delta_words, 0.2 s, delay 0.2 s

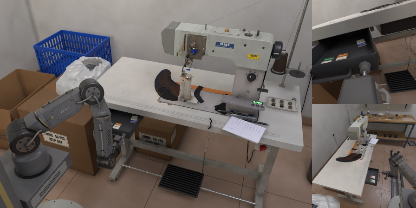R -174 987 1106, 35 -1 94, 94 0 -35, 0. Base. Camera 1007, 0 58 81, 100 1 0

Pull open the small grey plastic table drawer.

R left 16 near 49 tipnear 1 tipleft 1 B500500500
